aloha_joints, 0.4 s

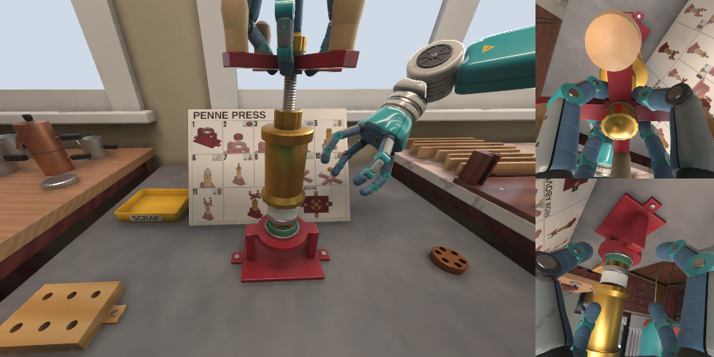R joints 68 53 -71 86 -56 67 41, 459 -144 163, -26 62 -75, -95 -1 32, 81, tips 0 -47 123, 47 0 123, 0 47 123, -46 0 123. L joints 106 24 -72 84 -74 93 160, 411 -25 328, 0 0 -100, 22 97 0, 29, tips 0 19 121, 23 0 123, 0 -23 123, -19 0 121. Torso joints 448. Base. Head 0 28. Camera 169 0 309, 88 0 -47, 0 -100 0
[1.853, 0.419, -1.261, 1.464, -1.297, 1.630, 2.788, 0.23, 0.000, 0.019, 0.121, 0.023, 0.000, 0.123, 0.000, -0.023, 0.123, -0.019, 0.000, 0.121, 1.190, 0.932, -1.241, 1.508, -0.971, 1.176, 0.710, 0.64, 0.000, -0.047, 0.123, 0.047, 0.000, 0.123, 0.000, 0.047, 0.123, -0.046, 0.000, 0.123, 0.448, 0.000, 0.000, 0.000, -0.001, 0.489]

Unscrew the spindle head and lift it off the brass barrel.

[1.812, 0.645, -1.190, 1.634, -1.262, 1.706, 2.753, 0.11, 0.001, -0.011, 0.100, -0.024, -0.003, 0.072, 0.003, 0.024, 0.072, 0.021, -0.004, 0.086, 1.351, 0.976, -1.286, 1.609, -1.203, 1.287, 0.543, 0.42, 0.000, -0.036, 0.123, 0.027, 0.000, 0.123, 0.000, 0.027, 0.123, -0.027, 0.000, 0.123, 0.449, 0.000, 0.000, 0.000, -0.001, 0.489]
